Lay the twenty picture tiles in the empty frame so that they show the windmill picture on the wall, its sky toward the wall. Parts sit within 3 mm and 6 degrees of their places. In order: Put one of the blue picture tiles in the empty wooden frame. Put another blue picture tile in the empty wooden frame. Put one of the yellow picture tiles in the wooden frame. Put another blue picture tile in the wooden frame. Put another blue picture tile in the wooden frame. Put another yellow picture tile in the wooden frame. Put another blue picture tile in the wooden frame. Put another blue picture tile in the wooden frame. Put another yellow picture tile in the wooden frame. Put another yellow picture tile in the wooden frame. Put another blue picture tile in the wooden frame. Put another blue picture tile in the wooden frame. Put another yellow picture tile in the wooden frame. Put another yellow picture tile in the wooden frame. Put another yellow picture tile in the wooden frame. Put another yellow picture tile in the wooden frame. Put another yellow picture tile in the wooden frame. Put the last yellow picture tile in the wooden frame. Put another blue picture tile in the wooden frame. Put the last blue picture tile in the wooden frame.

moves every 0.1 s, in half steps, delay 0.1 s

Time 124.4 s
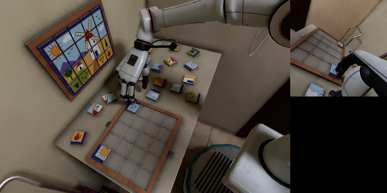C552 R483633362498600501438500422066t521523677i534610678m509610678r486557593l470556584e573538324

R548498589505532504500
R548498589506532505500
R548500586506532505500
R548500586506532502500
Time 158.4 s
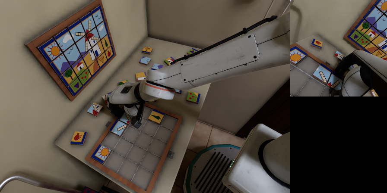C552 R469640335494600503412493547060t521526677i534607678m509607678r486558593l469556584e587523295

R496470523495508491500
R492482540496516492500
R491490558498524496500
R490494572500530500500
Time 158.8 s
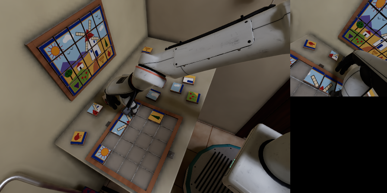C552 R468634341500600500417500555066t521523677i534610678m509611678r486557594l470556585e586524296

R488494584502532501500
R487498588502534501500
R488498589502536501500
R487498588503536500500
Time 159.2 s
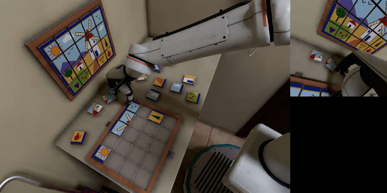C552 R465634359500600499433501574066t521523677i534610678m509611678r486557594l470556585e579527301

R487498588503536500500
R488506581503534500500
R491516570504528501500
R492522553503522503500
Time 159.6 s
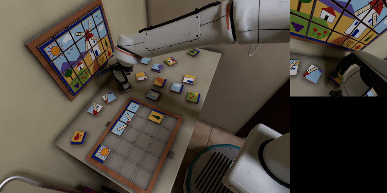C552 R462635378500600499455501589066t521523677i534610678m509611678r486557594l470556585e570533308

R496520536502514501500
R499512520503508500500
hold
hold
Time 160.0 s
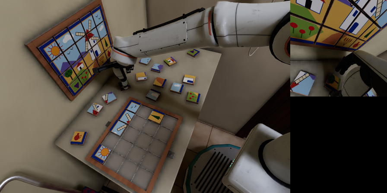C552 R461639385500600499464501593066t521523677i534610678m509611678r486557594l470556585e564537312

hold
hold
R501514498500498500500
R501526498500496500500t500504500i500497500m500497500
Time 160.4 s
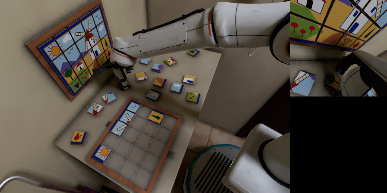C552 R461639384500600500463500593066t521523677i534610678m509611678r486557594l470556585e564537311

R503528500t500510500i500491500m500492500
R503516500t500506500i500489500m500488500
R503506500t500505500i500494500m500495500
Rt501500500i500499500
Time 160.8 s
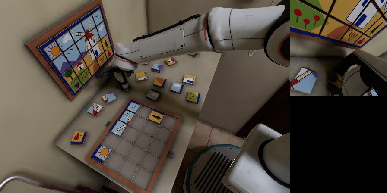C552 R461644384500600500462500592052t521529677i534602678m509602678r486557594l470556585e563539312

Rt501507499i499497499m500499499r500500498l500500499
Rt501514497i499494498m500495498r500500496l501500496
Rt502519496i499491498m500493498r500500496
Rr500500496l501501496
R503498500i499491499m499492498r500500496l501501496
R503492500r500500496
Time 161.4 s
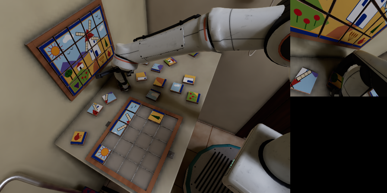C552 R461644384500600500462500592050t521531676i534602678m509602678r486557590l470556580e563539312

R503482500t501517497i499490498r500501496l500501497
R503468500r500501496l500501497
R503462497
R503466487500504500500i499491498r499501496l500501497
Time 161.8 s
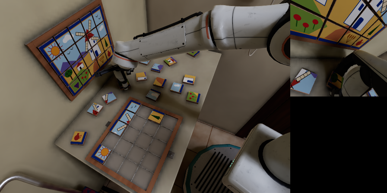C552 R461641384500600500462500592049t521531676i534601678m509602677r486557585l470557576e564538312

R505472473500508500500
R508474450500512500500
R513478428500516500500m500493498r500502498l500501499
R516488412500522500500
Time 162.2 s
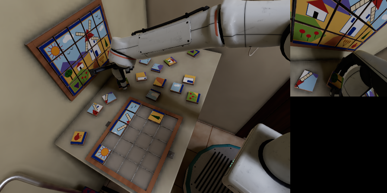C552 R462635378500600500467500594049t521531676i533601678m509602677r486558581l469558573e566535308

R516496402498524499500
R517498395498526499500r499502499
R517498395498526499500
R517500395498526499500
